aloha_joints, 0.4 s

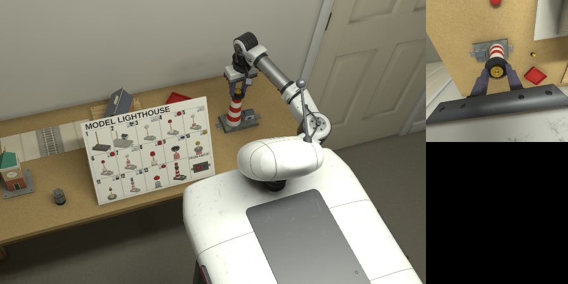R joints 63 101 -79 83 -80 102 -162, 769 -197 185, 0 0 -100, -8 100 0, 37. Torso joints 632. Base. Camera -363 426 1548, 55 -27 -79, -35 -94 7
[1.100, 1.759, -1.377, 1.453, -1.402, 1.781, -2.833, 0.34, 0.632, 0.000, 0.000, 0.000]

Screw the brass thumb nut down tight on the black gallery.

[1.100, 1.759, -1.377, 1.453, -1.402, 1.781, -2.831, 0.13, 0.632, 0.000, 0.000, 0.000]
